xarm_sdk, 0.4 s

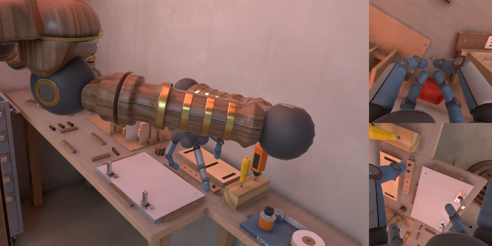R 566 -176 217, 31 4 -95, -85 47 -25, 126, tips 0 -78 179, 146 0 157, 0 67 179, -143 0 160. L 659 760 105, 2 1 -100, -97 25 -2, 22, tips 0 21 179, 21 0 178, 0 -21 178, -21 0 178. Base. Camera -194 -890 822, 63 66 -41, 75 -66 10
right.set_servo_cartesian([565.8, -175.7, 216.7, -165.2, 10.4, -116.4])
right.set_gripper_position(546)
right.move_thumb(0.0, -78.3, 178.8)
right.move_index(146.1, 0.0, 157.3)
right.move_middle(0.2, 66.9, 179.0)
right.move_ring(-143.2, 0.2, 160.2)
left.set_servo_cartesian([659.5, 759.6, 104.9, -179.0, 0.8, -104.3])
left.set_gripper_position(95)
left.move_thumb(0.0, 20.7, 178.8)
left.move_index(20.9, 0.0, 178.4)
left.move_middle(-0.5, -20.8, 178.5)
left.move_ring(-21.1, 0.4, 178.5)
base.move(0.0, 0.0, 0.0)

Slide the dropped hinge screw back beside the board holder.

right.set_servo_cartesian([565.3, -175.9, 216.7, -165.3, 10.5, -116.4])
right.set_gripper_position(402)
right.move_thumb(0.0, -61.7, 178.8)
right.move_index(145.9, 0.0, 157.9)
right.move_middle(0.2, 47.7, 178.5)
right.move_ring(-146.3, 0.2, 157.8)
left.set_servo_cartesian([662.3, 765.0, 60.8, -180.0, 0.1, -103.9])
left.set_gripper_position(96)
left.move_thumb(0.0, 21.2, 178.8)
left.move_index(21.1, 0.0, 178.4)
left.move_middle(-0.5, -21.0, 178.5)
left.move_ring(-21.2, 0.4, 178.5)
base.move(0.0, -0.1, 0.0)
